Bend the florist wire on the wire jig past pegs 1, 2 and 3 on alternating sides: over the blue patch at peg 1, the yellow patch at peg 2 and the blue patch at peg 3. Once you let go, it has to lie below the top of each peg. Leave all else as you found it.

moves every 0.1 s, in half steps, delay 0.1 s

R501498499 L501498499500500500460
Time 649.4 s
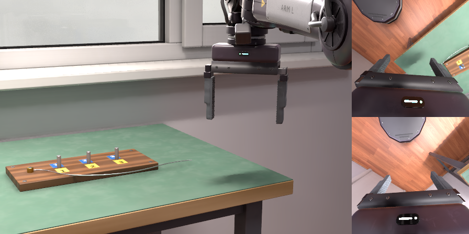C513 R614553460500600500404500527110e655506380 L532552481500600500404500527110e554507393

L488502505500506500460
L467506517500516500460
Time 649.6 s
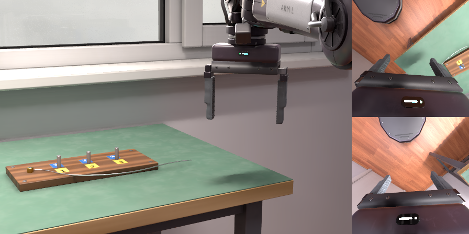C513 R614553460500600500404500527110e655506380 L532552481500600500404500528110e554507393

L444512530500526500500
R500500497 L425518543501534501460
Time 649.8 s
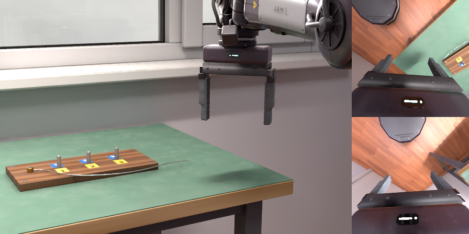C513 R614552460500600500404500527110e655506380 L527553484500600499406501535093e554507396

L415522549501540501460
L412520549500542500461
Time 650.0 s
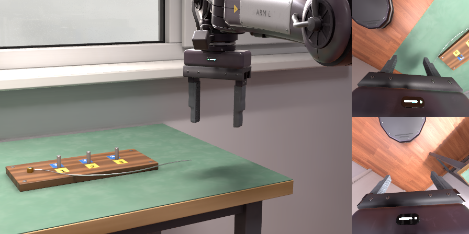C513 R613553460500600500404500527110e655506380 L518556489500600500412500548065e552507403

L412518549501542501500
L412520549501540501500
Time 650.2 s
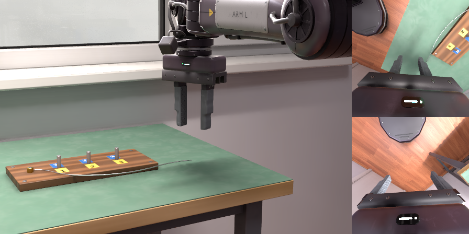C513 R613553460500600500404500527110e655506380 L508559495500600499421501562036e548506412

L425516543501536501500
L441512533503528500500
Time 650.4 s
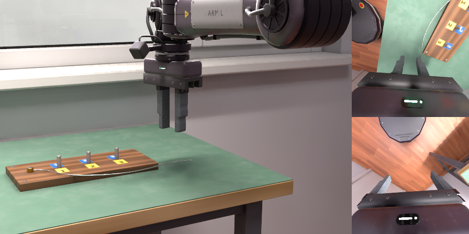C513 R613553460500600500404500527110e655506380 L498561501500600499432501573033e542503419

L461506520501518501500
L483500508501508501500
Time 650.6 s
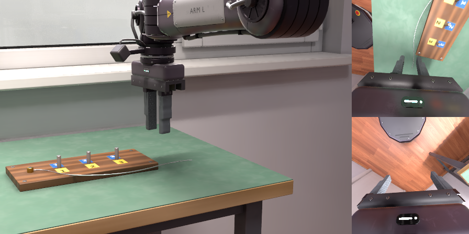C513 R613553460500600500404500527110e655506380 L491563504500600499440501580033e535500426

L497498500
L500498497
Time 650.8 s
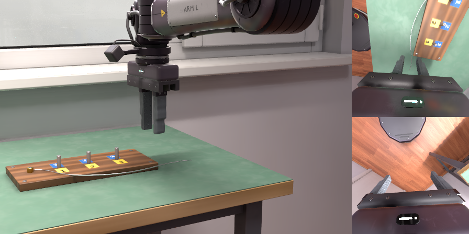C513 R613553460500600500404500527110e655506380 L491563505500600500441500581033e534499426

hold
hold
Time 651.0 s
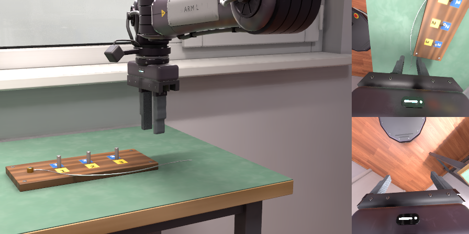C513 R614553460500600500404500527110e655506380 L491563505500600500441500580033e534499426

hold
hold
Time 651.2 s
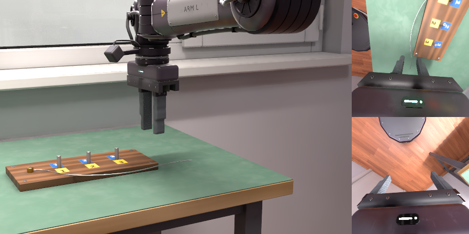C513 R614553460500600500404500527110e655506380 L491563505500600500441500580033e534499426

hold
L503494494
hold
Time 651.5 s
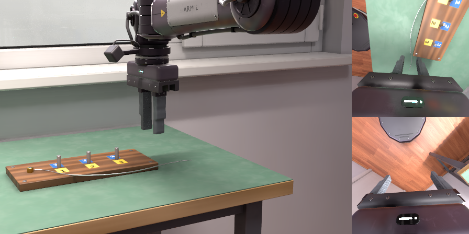C513 R613553460500600500404500527110e655506380 L490563505500600500440500580033e534499426

hold
L503498497
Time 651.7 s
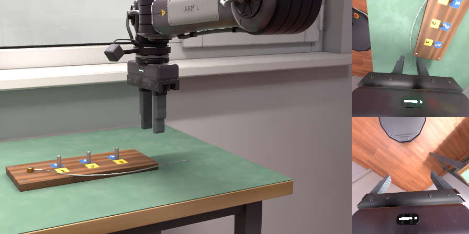C513 R614553460500600500404500527110e655506380 L491563504500600500440500580033e534499426

hold
L507504502500500500495
L521528516500498500500
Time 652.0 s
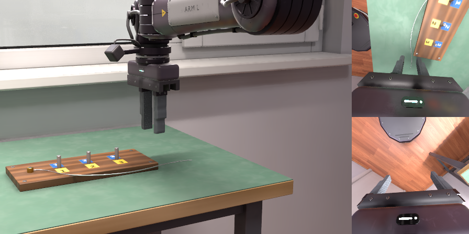C513 R613553460500600500404500527110e655506380 L491563504500600500440500580033e534499426

L536552532500494500500
L541562541500494500500
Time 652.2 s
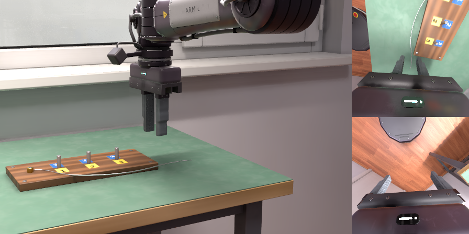C513 R613553460500600500404500527110e655506380 L493566506500600500440500580033e534499427

L537558537501494501500
L523550519
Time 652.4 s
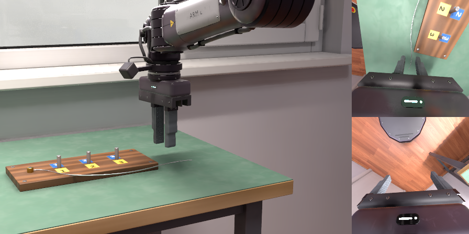C513 R614553460500600500404500527110e655506380 L497573511500600499438501578028e533497431

L508540503
L502526496
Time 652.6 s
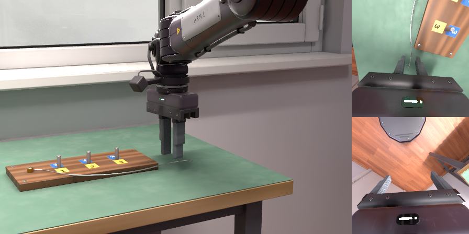C513 R614553461500600500404500527110e655506380 L500579514500600499437500577028e533495434

R502498496 L500514497
L500506497
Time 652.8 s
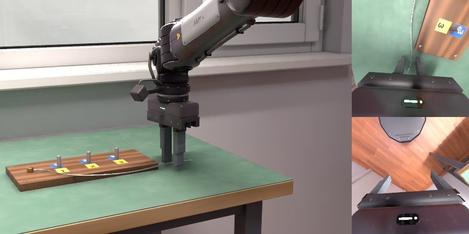C513 R613553460500600500404500527110e655506380 L500583514500600500437500577028e532494436

L503500497
hold
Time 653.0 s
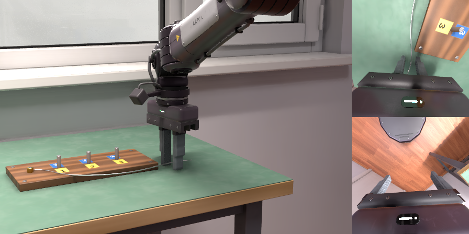C513 R614553460500600500404500527110e655506380 L500584514500600500437500577028e532493436

L503498497500500500472
hold
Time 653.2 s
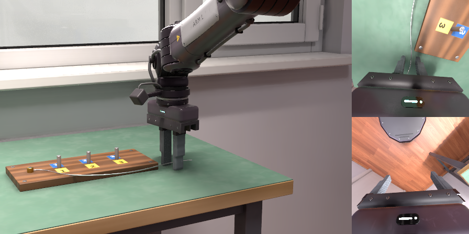C513 R614553460500600500404500527110e655506380 L500584514500600500437500577028e532493436

hold
L502496496
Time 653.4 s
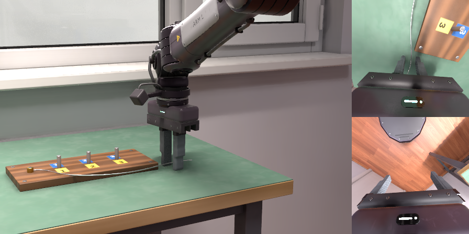C513 R614553460500600500404500527110e655506380 L500584514500600500437500577024e532493437

hold
hold
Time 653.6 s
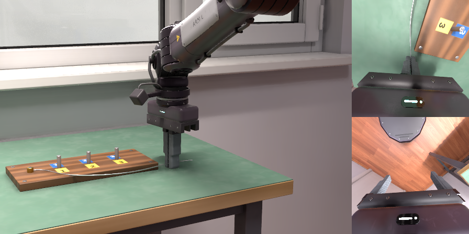C513 R614553460500600500404500527110e655506380 L500584514500600500437500577000e532493437

hold
hold
L503476500504504502500
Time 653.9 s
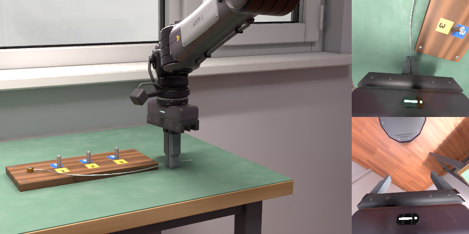C513 R614553460500600500404500527110e655506380 L500584514500600500437500577000e532493436

L504450502508506503500
L506428503512508508500
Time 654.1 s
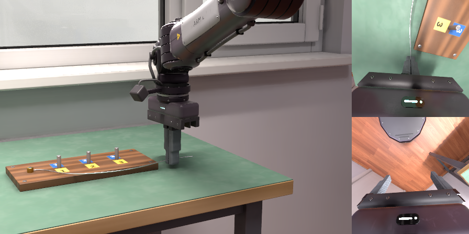C513 R613553460500600500404500527110e655506380 L500581514499600502438498579000e532494435

L507412507515512508500
L504406516517514509500
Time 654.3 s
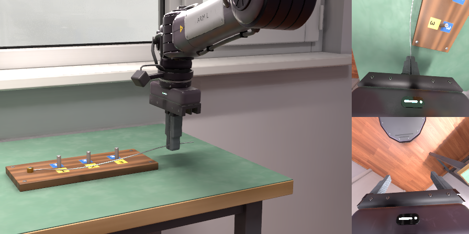C513 R613553460500600500404500527110e655506380 L500572515496600507441492580000e534498430

L496406523517512509500
L489410526518512511500
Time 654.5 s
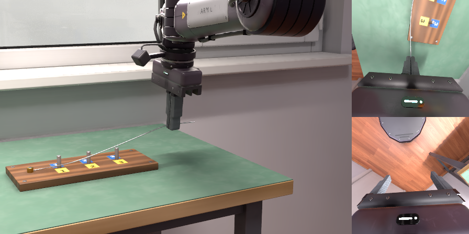C513 R613553460500600500404500527110e655506380 L500562517493599514446484582000e536500426

L482412528518512513500
L472418523518512513500
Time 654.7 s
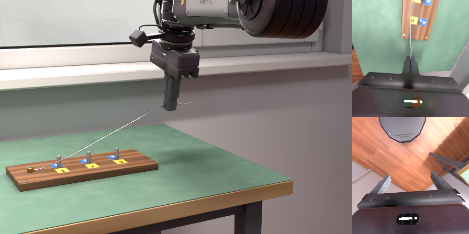C513 R613553460500600500404500527110e655506380 L498553520490597521450476583000e536500424

L470428520518510513500
L485452514514506509500
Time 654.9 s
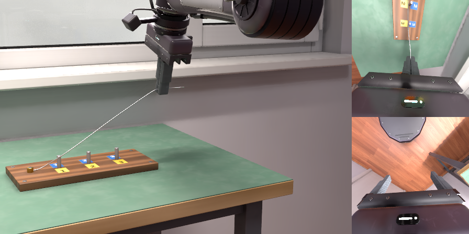C513 R613553460500600500404500527110e655506380 L493545522486595528455469583000e535500423

L504476507
hold
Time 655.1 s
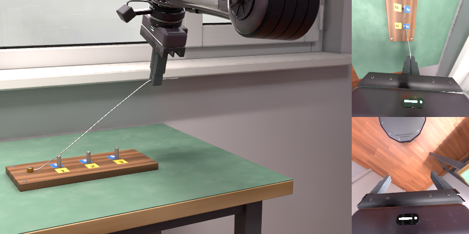C513 R613553460500600500404500527110e655506380 L491542523484594531456465583000e534500423

hold
L498484524508496503500e497494514
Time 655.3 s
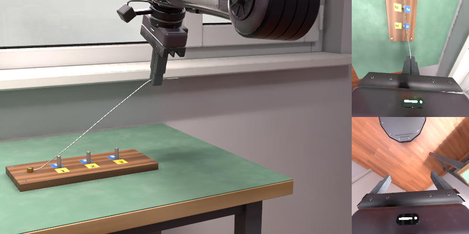C513 R613553460500600500404500527110e655506379 L491542523484594531456465583000e534501422

L484480542517492503500e488490517
L478480547521490505500e482488516
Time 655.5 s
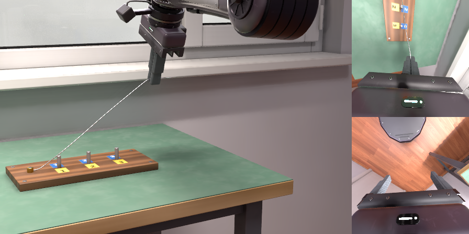C513 R613553460500600500404500527110e655506379 L489542525482592534454462580000e534500423

L477484552524490505500
L475494561528488507500
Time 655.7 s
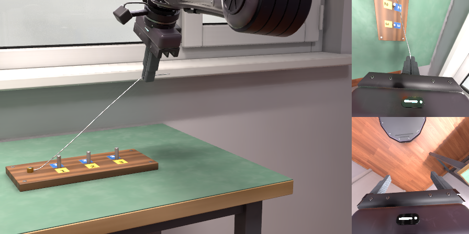C513 R613553460500600500404500527110e655506379 L486541530479589539452455575000e532499424

L472504573534486507500
L466518581534486504500
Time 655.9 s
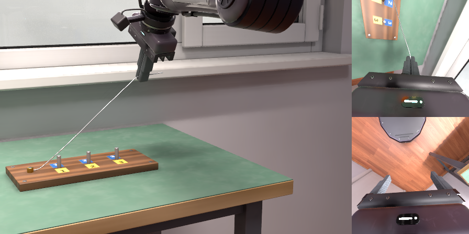C513 R613553460500600500404500527110e655506379 L482542537475585547449447568000e530498426

L467532582530488503500
L488548566520494501500
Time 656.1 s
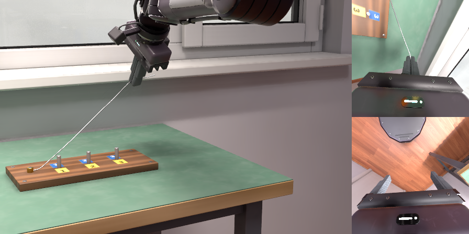C513 R613553460500600500404500527110e655506380 L478546545471579554445440558000e528496430

L515560543
L542556516506506500500
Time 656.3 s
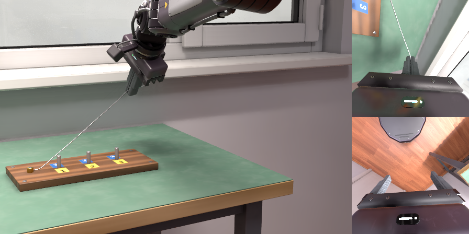C513 R613553460500600500404500527110e655506380 L477556551470577557444437554000e528490438

L558542492503510500500
L571522467492516500500
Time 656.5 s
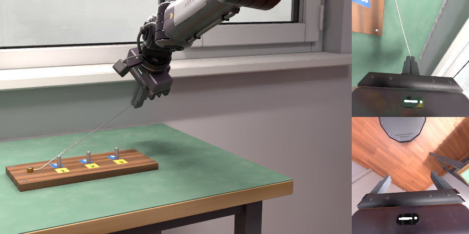C513 R613553460500600500404500527110e655506380 L480560551470576557445437555000e528491438

L574502450480518496500
L570496440472518493500e515524464
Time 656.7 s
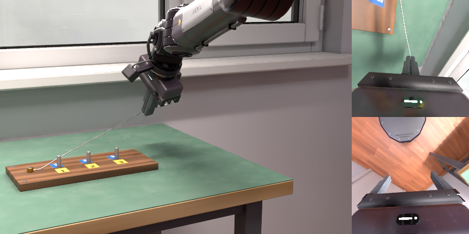C513 R613553460500600500404500527110e655506380 L487562546473580554448441562000e530494434

L563494439469520493500
L559496437469520493500
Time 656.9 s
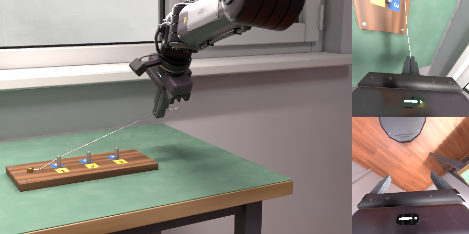C513 R613553460500600500404500527110e655506380 L493562538478586546451450571000e531497429

L556496431472520493500
L551498425476522495500
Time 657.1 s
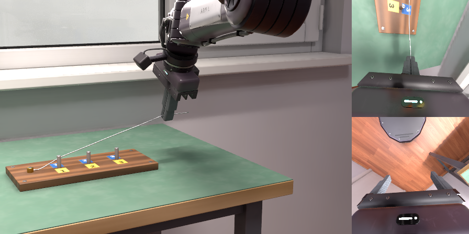C513 R613553460500600500404500527110e655506380 L498563531483592536455460580000e532499425

L548504425482522498500
L544518432489518500500
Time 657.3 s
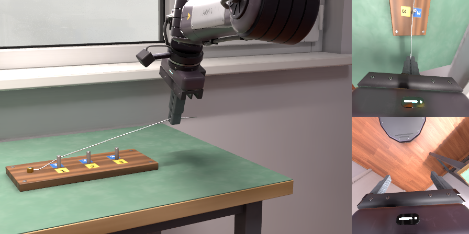C513 R613553460500600500404500527110e655506380 L501563522486594530461467586000e534501420

L540532443494516500500
L535546465496512498500
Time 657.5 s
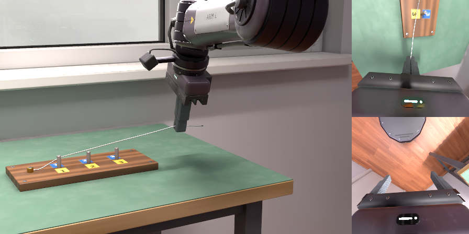C513 R613553460500600500404500527110e655506380 L504566515487595527466470589000e535503415

L532556487
L522554518502498496500
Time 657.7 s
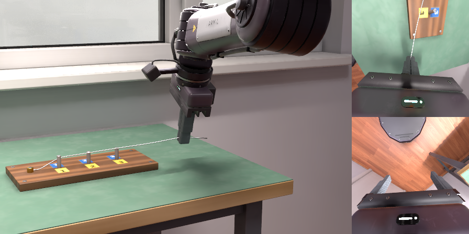C513 R613553460500600500404500527110e655506380 L505572512487596526469471591000e535504411

L515546546506492495500
L503528571510486493500
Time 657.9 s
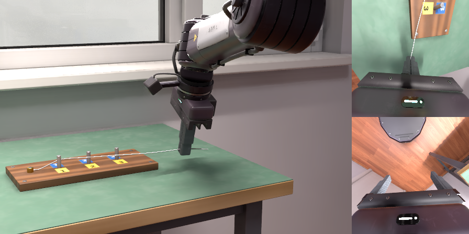C513 R613553460500600500404500527110e655506380 L506577515487596527467471590000e534503413

L494508582514482495500
L492480573519484496500e508480558
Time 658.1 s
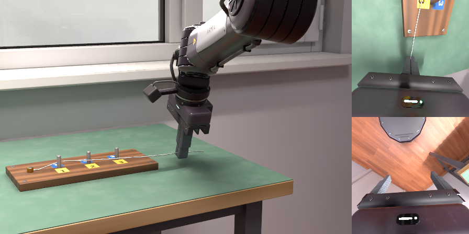C513 R613553460500600500404500527110e655506380 L504580523486595529461468586000e533501421

L492460553519488496500e509490530
L496446534514492498500e505498512
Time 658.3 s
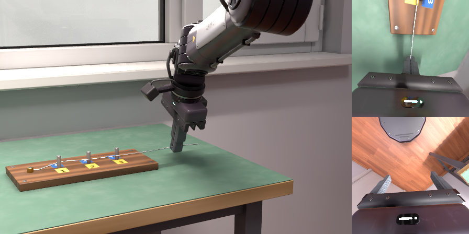C513 R613553460500600500404500527110e655506380 L501578529484593534455463581000e533499427

L499440523510496499500
L496450523511496500500
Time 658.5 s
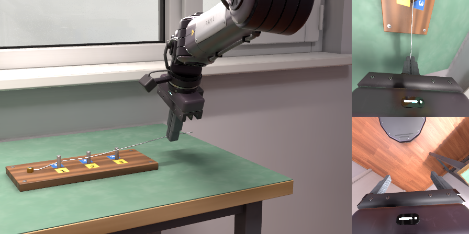C513 R613553460500600500404500527110e655506380 L499572532483591537452460578000e534499427

L490464531514494501500
L481476545520490501500
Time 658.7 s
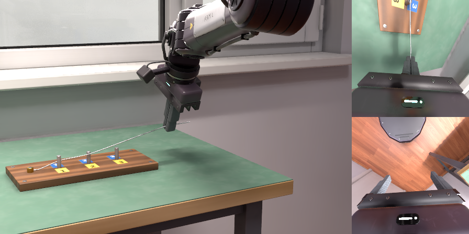C513 R613553460500600500404500527110e655506380 L497568534482590540450457575000e533499427

L472488556525486501500
L471510557528486501500
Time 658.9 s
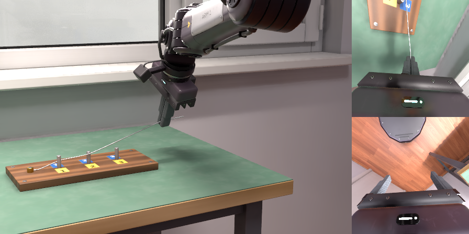C513 R613553460500600500404500527110e655506380 L493567538479587545447451569000e533498429

L477532552525490501500
L493548534517496501500
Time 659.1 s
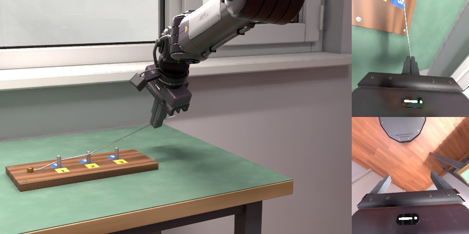C513 R613553460500600500404500527110e655506380 L489570543475582551443445561000e532496433

L512554516507502499500
L539544489493512498500
